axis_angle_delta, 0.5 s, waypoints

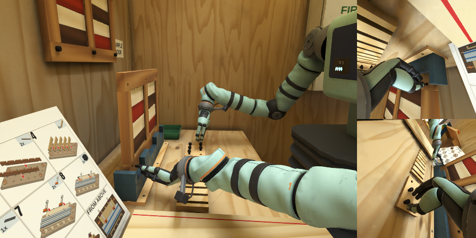R 438 -291 54, 13 -4 -99, 26 97 -1, 22, tips 12 22 105, 18 57 105, 4 57 105. L 588 68 85, 97 -17 17, -1 67 74, 4, tips 13 -31 104, 18 -45 104, 3 -50 105. Base. Camera 451 593 353, 9 -97 -24, -100 -9 -1

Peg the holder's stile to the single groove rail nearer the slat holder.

right position: 0.0 0.0 -2.0; rotation: -0.46 0.88 -0.08 0.3; gripper: 2.2; thumb: 0.0 0.0 0.0; index: 0.0 0.0 0.1; middle: 0.0 0.0 0.0
left position: 1.5 0.1 -0.1; rotation: -0.04 -0.72 -0.70 0.5; gripper: 0.0; thumb: -0.1 -0.3 -0.1; index: 0.0 0.0 0.0; middle: 0.0 0.3 -0.1
base: 0.1 0.0 0.0
